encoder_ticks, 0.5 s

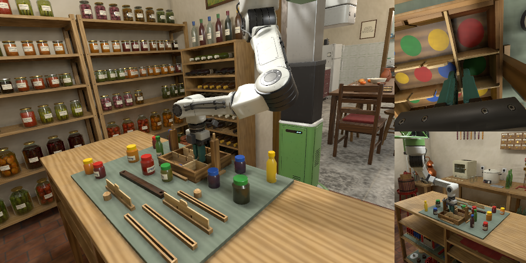R joints -46 59 117 117 -50 -84 -81, 583 -124 57, 0 0 -100, 1 100 0, 15. Torso joints 607. Base. Camera 1138 503 430, -63 -72 -29, -73 68 -9
1523,2723,3384,3384,1478,1097,1131,15,607,0,0,2048

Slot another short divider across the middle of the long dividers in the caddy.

1524,2773,3328,3441,1412,1055,1128,20,607,0,0,2048
